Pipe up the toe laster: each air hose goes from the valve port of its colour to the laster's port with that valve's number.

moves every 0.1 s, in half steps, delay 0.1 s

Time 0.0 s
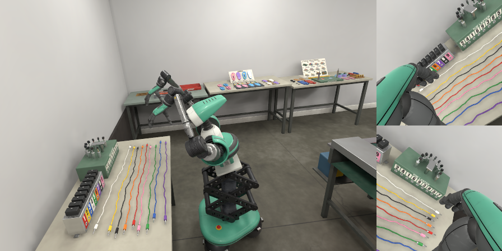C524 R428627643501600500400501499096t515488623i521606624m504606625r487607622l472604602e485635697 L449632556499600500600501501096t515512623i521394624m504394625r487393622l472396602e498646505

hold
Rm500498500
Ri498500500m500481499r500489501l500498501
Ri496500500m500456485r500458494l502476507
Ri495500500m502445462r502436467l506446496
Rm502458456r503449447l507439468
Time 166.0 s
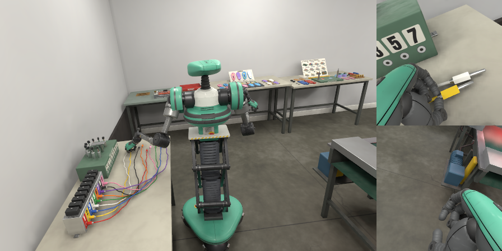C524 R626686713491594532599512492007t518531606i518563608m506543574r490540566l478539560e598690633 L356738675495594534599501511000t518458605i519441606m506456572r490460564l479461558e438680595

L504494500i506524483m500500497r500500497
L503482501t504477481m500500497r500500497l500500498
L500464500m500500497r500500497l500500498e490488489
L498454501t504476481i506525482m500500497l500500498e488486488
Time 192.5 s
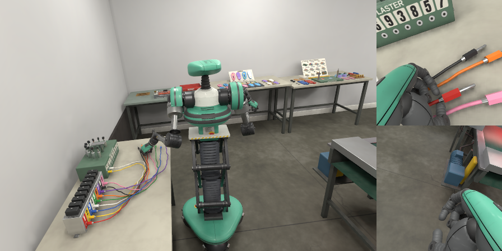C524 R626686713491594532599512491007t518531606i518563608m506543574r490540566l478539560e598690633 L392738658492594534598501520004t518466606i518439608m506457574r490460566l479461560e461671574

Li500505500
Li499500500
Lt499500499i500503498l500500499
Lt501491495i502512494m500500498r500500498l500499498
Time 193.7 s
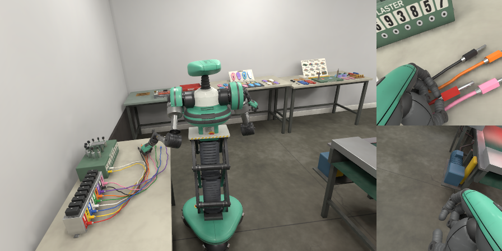C524 R626686713492594532599512491007t518531606i518563608m506543574r490540566l478539560e598690633 L393737659493594534598500520000t518462605i519443607m506456570r490460562l479460556e461671574

L500458500t501490495i502511494
L500452500
L500456500t501488494i500512493m500500499l500499499e489486490
L499474503
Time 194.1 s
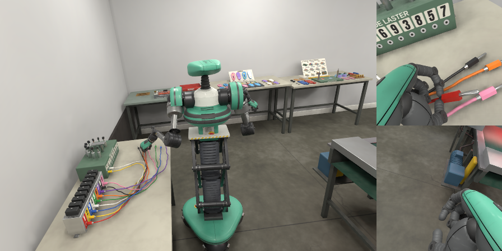C524 R626686713491594532599512491007t518531606i518563608m506543574r490540566l478539560e598690633 L393728658493594534598500520000t517461606i525446607m506457569r490459561l479460556e460668572

Lt503487492i496511494r500499499
Lt504486492i499513493
Lt504485491i500514491m500499499
hold
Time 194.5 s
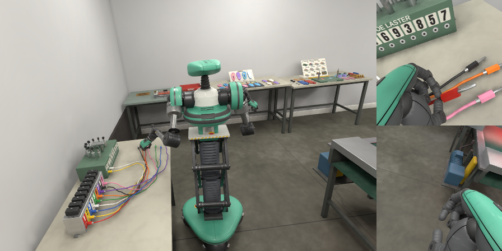C524 R626685713492594532599512491007t518531606i518563608m506543574r490540566l478539560e598690633 L393727659493594534598500520000t515461606i519445607m506456568r490458560l478459555e459668572

Lt505483490i503515490r500500499l501500499
hold
Lt505482489i503516489
hold
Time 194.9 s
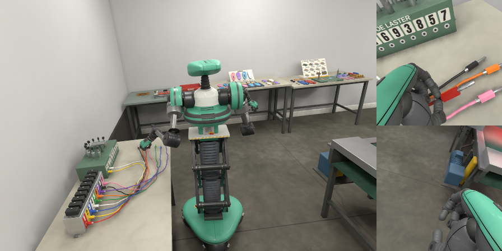C524 R626685713492594532599512491007t518531606i518563608m506543574r490540566l478539560e598690633 L393727659493594534598500520000t515461606i519445607m506456567r490458560l479459554e459668572

Lt505481487i504517488m500500499r500500499
L500498500
L496494500500496500500i504518487m500500498l500500499
L486484498500488500500t505483489i504516490m500500497r499499498l500499498
L475472494502480499500t504486492i503513492
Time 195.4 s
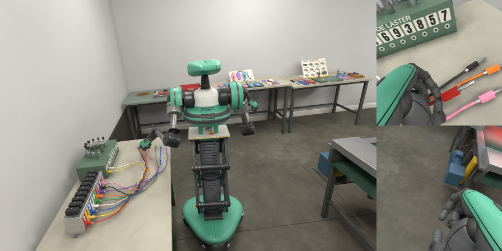C524 R626685713491594532599512491007t518531606i518563608m506543574r490540566l478539560e598690633 L392726658492594533597500522000t515461606i519445607m507456566r490459559l479459553e459669572

L467464491501472497500m500499498r500499498l500499498
L463464487501466497500t504483489i503515490r500499498
L462468481502464499500t505480487i504518488e484520523
L464474475502464499500t506478484i505520485e470506512
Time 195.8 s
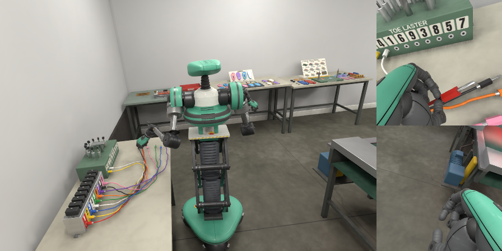C524 R626686713491594532599512491007t518531606i518563608m506543574r490540566l478539560e598690633 L384719656487594533590498543000t515461606i519445608m507455563r490457556l478458551e458673577

L466478470501464497500t506476483i505522484e469502508
L467482467501464497500t506476482i505522483e480508514
L468488465501464497500t506475481i505522482e485510516
L468492460502464499500e480502509
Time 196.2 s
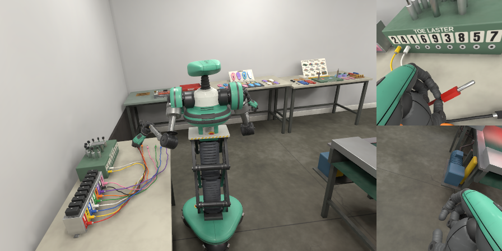C524 R626685713492594532599512492007t518531606i518563608m506543574r490540566l478539560e598690633 L377715649480593530575495565000t515461606i519446608m507455563r490457556l478458551e453674580

L470498457502464499500t505479485i504519486e478496504
L472502456499466498500t505480486i504519487
L472504456501466497500
L474508455501464497500
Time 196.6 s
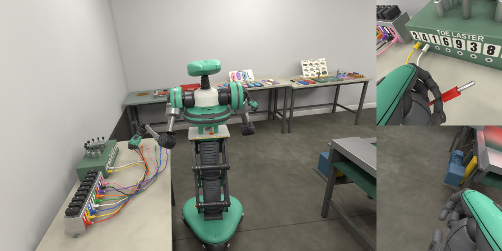C524 R626685713492594532599512491007t518531606i518563608m506543574r490540566l478539560e598690633 L370715639474593525555493583000t515461607i519446608m507455563r490457556l478458551e450675582

L476512454501464497500
L476516454502466499500e494510516
L478518453502466499500e492508515
L478520455501464497500t505480487i504518488e490510520
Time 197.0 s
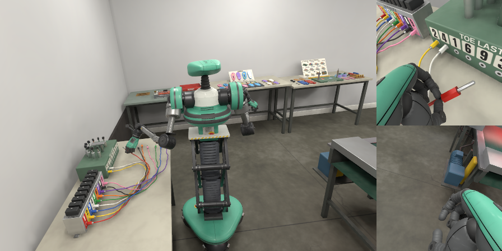C524 R626686713491594532599512491007t518531606i518563608m506543574r490540566l478539560e598690633 L364718629470593519531491594000t515461607i519446608m507455563r490457556l478458551e449678585

L477522458499464498500t504484491i503514491m500500499l500500499
L478526459500464500500t504485491
L479528461502466499500
L480526463501466497500
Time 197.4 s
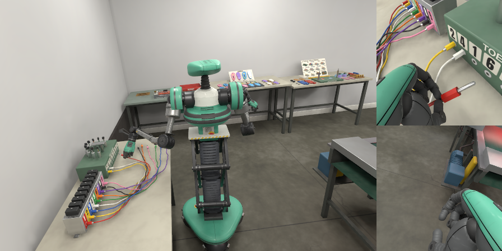C524 R626686713491594532599512491007t518531606i518563608m506543574r490540566l478539560e598690633 L359723619467594512505489599000t515461607i519446608m507455562r490457556l478458550e446681591

L482528467501464497500
L481534469502468499500
L476542469500478500500
L475544472500486500500t504483489i503515490m500500501l500500501
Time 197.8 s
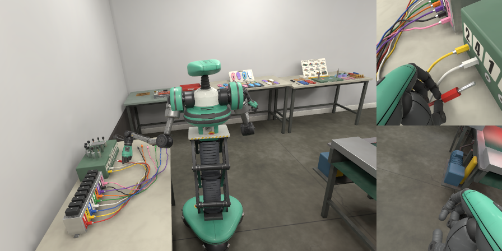C524 R626686713491594532599512492007t518531606i518563608m506543574r490540566l478539560e598690633 L355730612467594505480488597000t515461607i519446608m507455562r490457556l478458550e442682597

L480536481500494500500t505480487i504517488
L487526491t506478484i505520485
L492512497t506475481i505522482
Lt507473479i506524480
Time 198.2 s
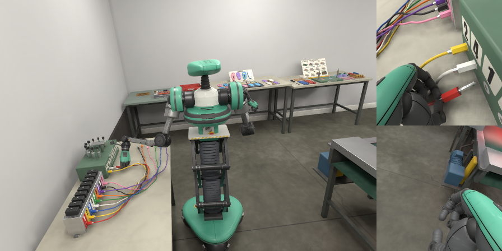C524 R626686713491594532599512491007t518531606i518563608m506543574r490540566l478539560e598690633 L351737608467594503476488596000t515461607i519446608m507455563r490457556l478458551e440682600

Lt508471476i507526477
hold
hold
hold
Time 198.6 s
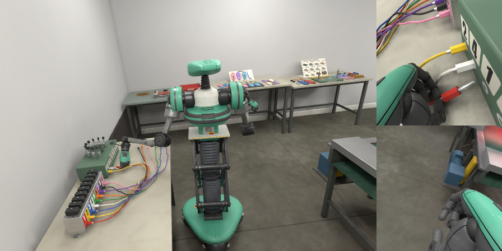C524 R626686713491594532599512491007t518531606i518563608m506543574r490540566l478539560e598690633 L351737608467594503476488596000t515460607i519446608m507455563r490457556l478458551e440682600

hold
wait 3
L500500500500512500500
L500496500502522499500
L499496498502524499500
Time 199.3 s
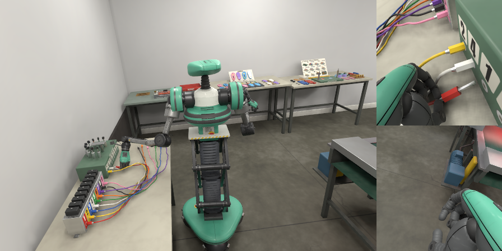C524 R626686713491594532599512491007t518531606i518563608m506543574r490540566l478539560e598690633 L351737608467594506483488598000t515460607i519446608m507455563r490457556l478458551e441682598

L496498497500520500500
L496498497501512502500
L497498499501506502500
hold
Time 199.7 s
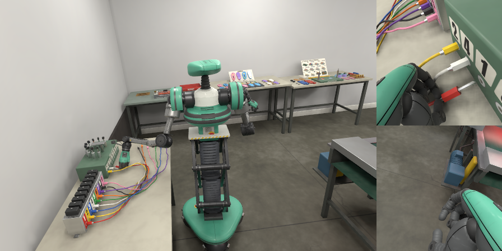C524 R626686713491594532599512491007t518531606i518563608m506543574r490540566l478539560e598690633 L351736608468594509493488599000t515460607i519446608m507455563r490457556l478458551e443681595

hold
hold
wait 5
L494502501
L490502503
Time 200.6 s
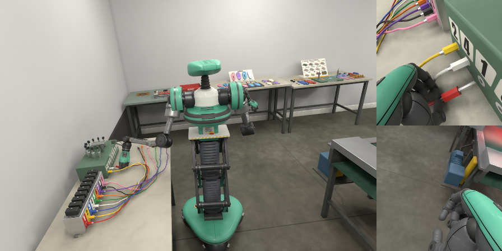C524 R626686713491594532599512491007t518531606i518563608m506543574r490540566l478539560e598690633 L351736608468594509493488599000t515460607i519446608m507455563r490457556l478458551e443681595

L486502502
L485498501
L488490503
L492480506
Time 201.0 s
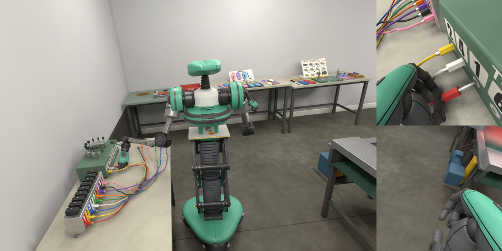C524 R626686713491594532599512491007t518531606i518563608m506543574r490540566l478539560e598690633 L349736609468594509492488599000t515460607i519446608m507455563r490457556l478458551e441681596

L492474506
L491472504
L493480503
hold
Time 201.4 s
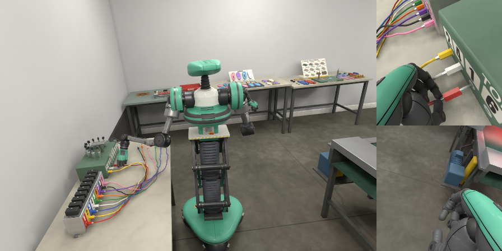C524 R626685713492594532599512491007t518531606i518563608m506543574r490540566l478539560e598690633 L348731609468594509493488599000t515460607i519445609m507455563r490457556l478458551e440681596

hold
hold
L495496503
L485496501
L471494500
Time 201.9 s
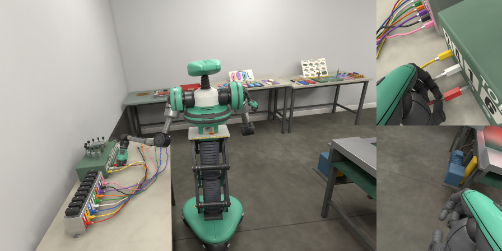C524 R626686713491594532599512491007t518531606i518563608m506543574r490540566l478539560e598690633 L347732609469595509493488599000t515460607i519445609m507455563r490457556l478458551e439680596

L462492500
L454490502
L456492501
L461494501
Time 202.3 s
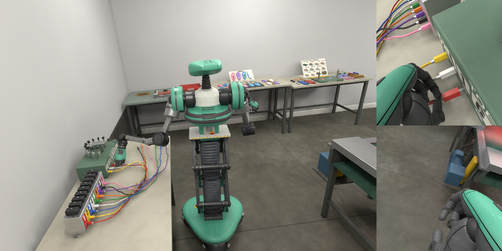C524 R627686713491594532599512491007t518531606i518563608m506543574r490540566l478539560e598690633 L344730609468594509493488599000t514459607i518445609m507455563r490457556l478458551e436680598

L467498500
L476494500
L480496501
L487500500
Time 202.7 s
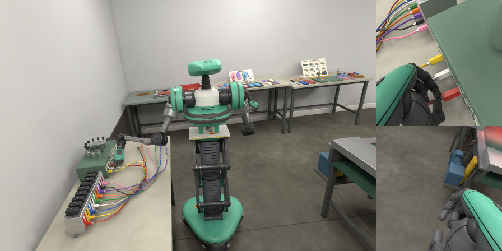C524 R627686713491594532599512491007t518531606i518563608m506543574r490540566l478539560e598690633 L342731609468594509492488599000t514459607i518445609m507455563r490457556l478458551e434679599

L493502499
L499502498
hold
hold
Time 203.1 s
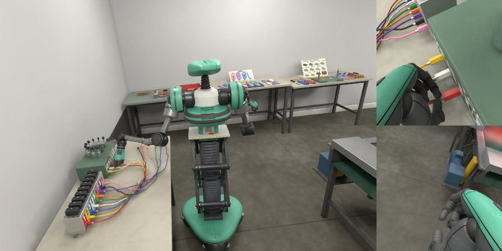C524 R626686713491594532599512491007t518531606i518563608m506543574r490540566l478539560e598690633 L342731609468594509493488599000t514459607i519445609m507455563r490457556l478458551e435680598

hold
Lt508475479i507525478r500500501
Lt505487490i503514489m500500503r500502503l501502503
Lt504503498i500499497m500503507r500501505l501502506
Lt503509501i499492499m500502510r500502505l501502507
L498500501t504510502i499491500
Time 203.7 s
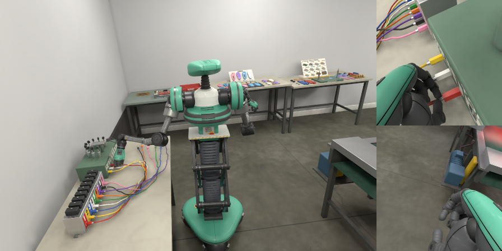C524 R626686713491594532599512491007t518531606i518563608m506543574r490540566l478539560e598690633 L342731609468594509493488599000t516463605i519443607m507457570r490459561l478460556e435680598

Lt503509502i499492501r500500502l501501503
Lt500503500m500499502r500500502l500500502
Lt499499499r500500502
L503490496i499496501r500500502
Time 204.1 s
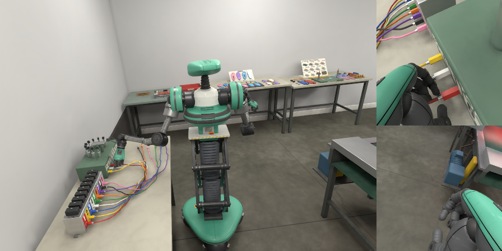C524 R626686713491594532599512491007t518531606i518563608m506543574r490540566l478539560e598690633 L342731610468594509493488599008t518470607i518438607m507456574r490459564l478461560e435680598

L506472499r500500502e500494487
L512456512500508500500
L520448528498524501500i500502500
L527450543498538501500
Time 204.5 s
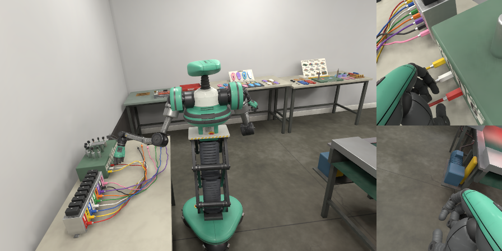C524 R625685713492594532599512492007t518531606i518563608m506543574r490540566l478539560e598690633 L345723612468594511501489599008t517469606i517435608m507456574r490459565l478461560e437679594

L530460554499548503500
L534472566497550504500e527490465
L538482575497550504500i500501500e521490470
L544492588497552504500e518494478
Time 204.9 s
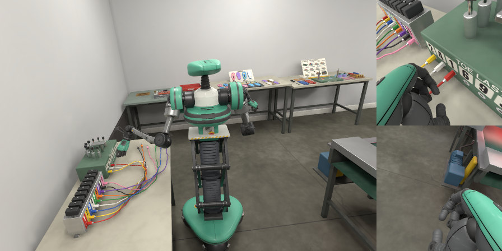C524 R626685713492594532599512491007t518531606i518563608m506543574r490540566l478539560e598690633 L352716627471594520537492593007t517469606i518437608m507456574r490459566l478461560e443677587

L550498596497552504500e513496485
L553506601497550504500e507496492
L555514605499550503500e499498498
L554522603499550503500e494498501
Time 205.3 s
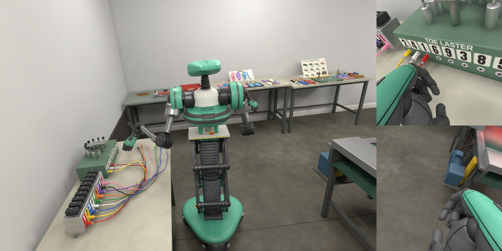C524 R626685713492594532599512491007t518531606i518563608m506543574r490540566l478539560e598690633 L364717649478594527569496572007t517469606i518437608m507456574r490459566l478461560e445676585

L551532598497550504500e490498503
L544538583497550504500e487494502
L535546568497548504500e488492497
L524546546498538501500
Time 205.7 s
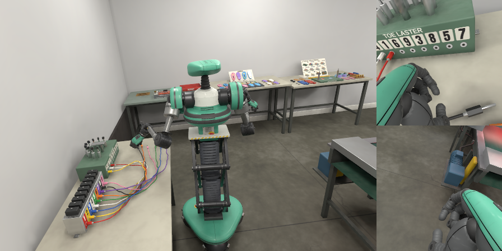C524 R626686713492594532599512491007t518531606i518563608m506543574r490540566l478539560e598690633 L374725668486594531591500542007t517469606i518437608m507456574r490459566l478461560e442675586

L512540525500520500500
L504528509502508499500
L501512502
L499502498500500500500
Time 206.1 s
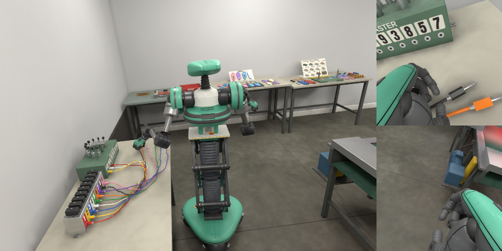C524 R626686713492594532599512491007t518531606i518563608m506543574r490540566l478539560e598690633 L376731671489594533595500533007t517469606i518437608m507456574r490459566l478461560e442676586

L499500498
hold
L496504502500496500500
L490514507500492500500
L487524511500488500500
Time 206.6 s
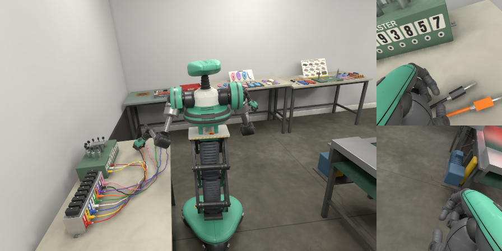C524 R626686713491594532599512491007t518531606i518563608m506543574r490540566l478539560e598690633 L375732671488594532594500535007t517469606i518437608m507456574r490459566l478461560e442677588

L487530511500486500500
L492528506500490500500
L496520502
L500510500500498500500e496500502
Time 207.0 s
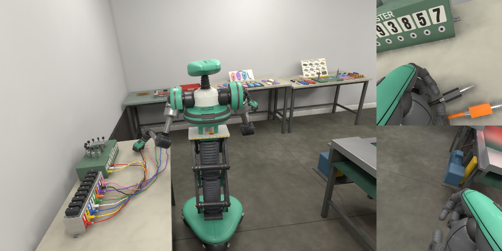C524 R626686713492594532599512491007t518531606i518563608m506543574r490540566l478539560e598690633 L373738673486594531591500542007t517469606i518437608m507456574r490459566l478461560e442680593

L500506500
hold
hold
Lt500495500i500505500
hold
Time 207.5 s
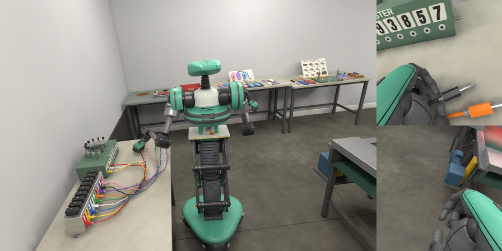C524 R626686713491594532599512492007t518531606i518563608m506543574r490540566l478539560e598690633 L373738673486594531591499542007t517469606i518437608m507456574r490459566l478461560e441680593

hold
Lt500502500i500505500
Li501505500
Li501505500
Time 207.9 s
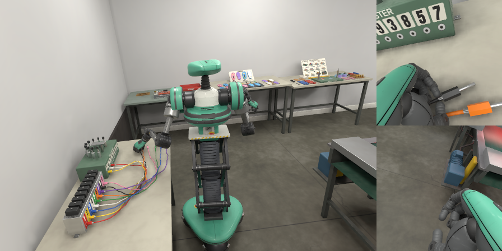C524 R626686713491594532599512491007t518531606i518563608m506543574r490540566l478539560e598690633 L373738673486594531591499542002t518467606i519444608m507456574r490459566l478461560e441680593

Li501505500
Li500504500
Lt500496499i500504497
Lt502483493i503514490m500500497r500500498l501500498
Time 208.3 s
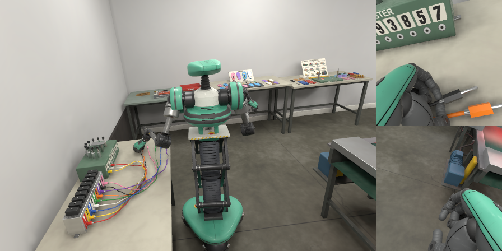C524 R626686713491594532599512492007t518531606i518563608m506543574r490540566l478539560e598690633 L373738673486594531591499543001t518469605i519448608m507456574r490459566l478461560e441680593

Lt503474485i505521481r500500497
Lt504472482i507524478m500500497l501500497
L499500498i507525478m500500497r500500497
L499492498m500500497r500500497l501500497
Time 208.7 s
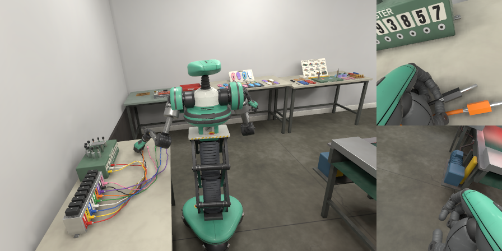C524 R626686713491594532599512491007t518531606i518563608m506543574r490540566l478539560e598690633 L373738673486594531591500542000t518464604i519448607m507456571r490459563l479461557e441680593

L497478499t504474482m500500497
L497462499t504475483m500500497r500500497l500500498
L500452500t503479486i505523482m500500497l500500498
L500452500t502482490i504520486m500500497r500499497l500500498
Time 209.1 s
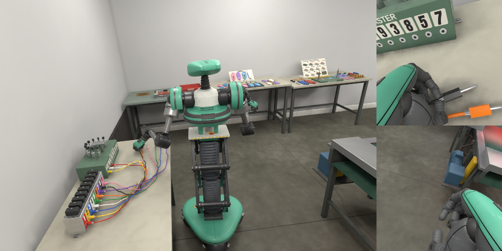C524 R626685713492594532599512491007t518531606i518563608m506543574r490540566l478539560e598690633 L373733673486594531591500543000t518463605i519448608m507456567r490460559l479461555e441679592

L501466502t502486493i504516489m500500497r500499497l500499498e490492494
L498484501t501487493i503515489m500500497l500499498
L498496501t502486493r499499498l500499498
Lm500499498l500499499
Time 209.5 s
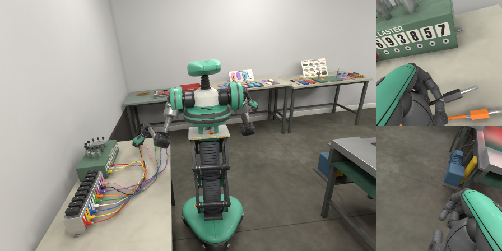C524 R626686713492594532599512491007t518531606i518563608m506543574r490540566l478539560e598690633 L373727673486594531591500542000t517464606i519448608m507456563r490459556l478460552e440678591

hold
hold
L493490499500492500500
L484480499502482499500
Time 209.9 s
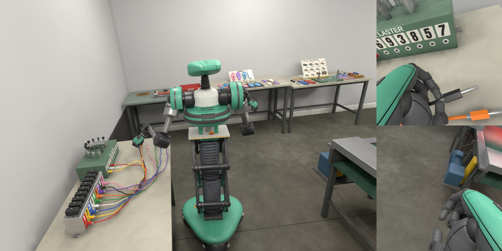C524 R626685713491594532599512491007t518531606i518563608m506543574r490540566l478539560e598690633 L373727673486594531590500543000t517464606i519448608m507455562r490458556l478459551e440678591

L478474495502474499500t502484492i504517488m500500501r500499500l500499500
L476472492502468499500
L477474489502464499500
L478478486502464499500t503482489i505519485
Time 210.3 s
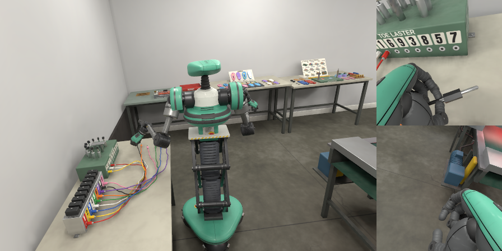C524 R626685713492594532599512491007t518531606i518563608m506543574r490540566l478539560e598690633 L368721671480593529579498561000t517464606i519448609m507455563r490457556l478458551e439682598

L478484482504466498500t503479487i505521483e491508528
L479488479504466498500t504476484i506523480e491506527
L481492478501466497500t504474482i507525477e494506529
L483496477501466497500t504472480i507527475e496508529
